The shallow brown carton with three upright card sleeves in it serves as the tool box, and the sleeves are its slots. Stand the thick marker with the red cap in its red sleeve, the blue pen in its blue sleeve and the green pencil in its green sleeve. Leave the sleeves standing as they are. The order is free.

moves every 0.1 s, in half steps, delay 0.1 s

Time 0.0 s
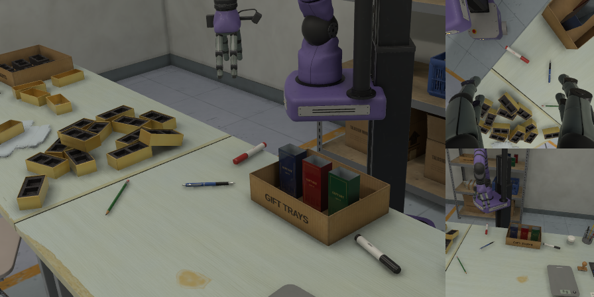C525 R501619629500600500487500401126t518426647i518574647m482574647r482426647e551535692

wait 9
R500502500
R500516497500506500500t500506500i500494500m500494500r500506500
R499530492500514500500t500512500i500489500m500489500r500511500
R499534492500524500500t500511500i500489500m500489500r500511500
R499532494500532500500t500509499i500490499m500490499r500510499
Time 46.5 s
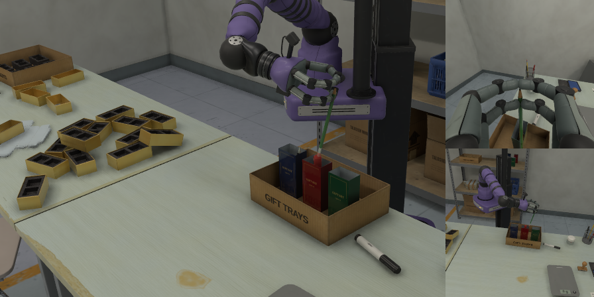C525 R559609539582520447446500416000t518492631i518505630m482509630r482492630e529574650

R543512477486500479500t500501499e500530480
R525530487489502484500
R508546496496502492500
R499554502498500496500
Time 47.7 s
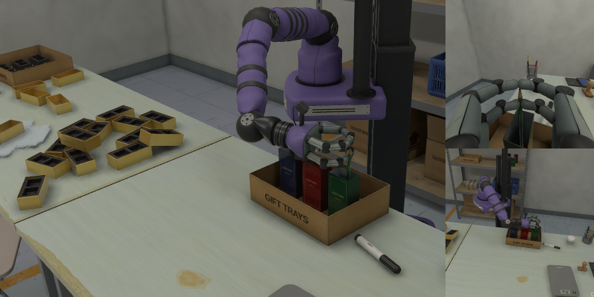C525 R564645537584506446446500416000t518492630i518505630m482509630r482492630e524599641

hold
hold
Rt500501499m500497499r500503499
Rt500494502i500506502m500504502r500496502
Rt500482506i500522507m500518507r500482507
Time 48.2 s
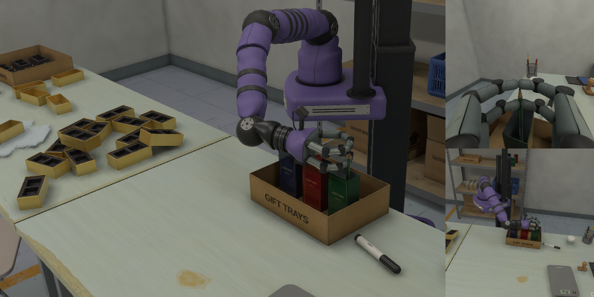C525 R564646537584506446445500416000t518491630i518505630m482509631r482492631e524599641

Rt500476507i500532508m500527508r500472508
Rt500477506i500527506m500524506r500475506
hold
Rt500494501i500506500m500506500
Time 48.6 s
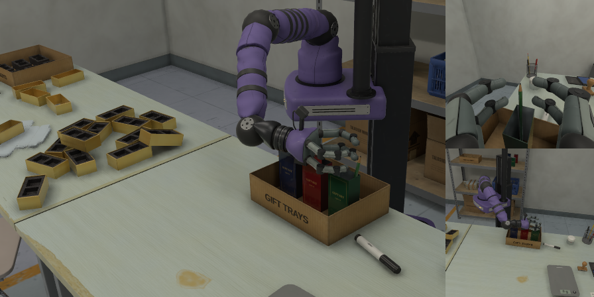C525 R564646537584506446445500416053t518465638i518534639m482534639r482466639e524599641

hold
R500496500
R500480500
R500462500
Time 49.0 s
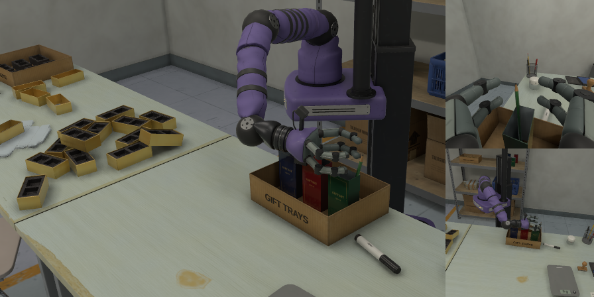C525 R564645537584506446445500416060t518462639i518538639m482538639r482462639e524598641

R500444500
R498432503e509454512
R479432514e501450521
R461440528
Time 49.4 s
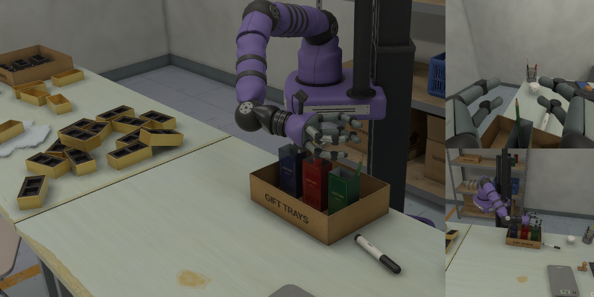C525 R563632537584506445445500416060t518462639i518538639m482538639r482462639e524588645

R447456533
R449474534
R459486527
R470492520
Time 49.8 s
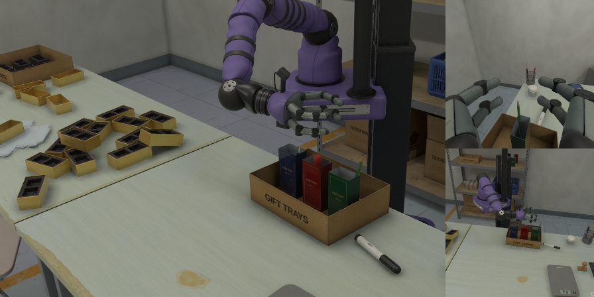C525 R552624544583506445445500416060t518462639i518538639m482538639r482462639e520583651

R486498509
hold
hold
hold
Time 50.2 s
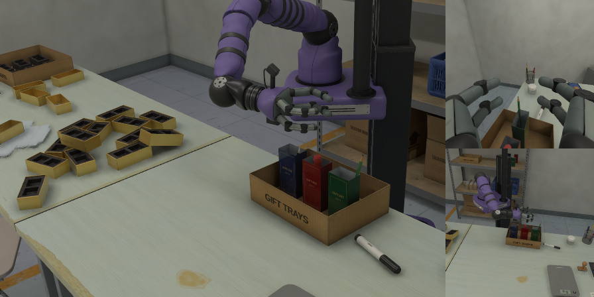C525 R550624546584506446445500416060t518462639i518538639m482538639r482462639e519583652

hold
hold
R499498502
hold
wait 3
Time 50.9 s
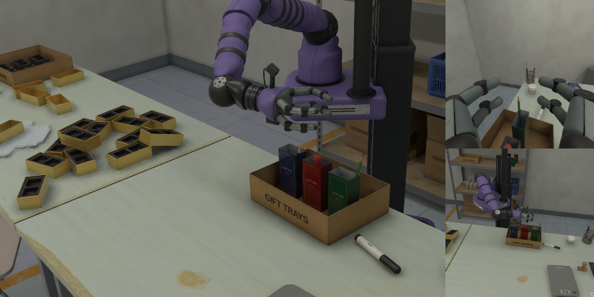C525 R549623546584506446445500416060t518462639i518538639m482538639r482462639e519583652

hold
hold
hold
hold
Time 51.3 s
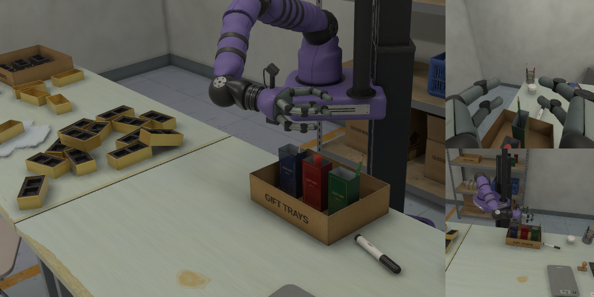C525 R549623546584506446445500416060t518462639i518538639m482538639r482462639e519583652

hold
hold
hold
hold
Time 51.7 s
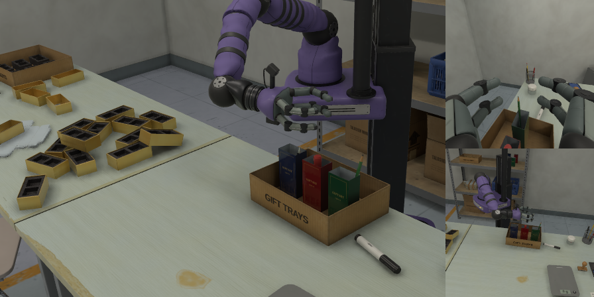C525 R549623546584506446445500416060t518462639i518538639m482538639r482462639e519583652

done
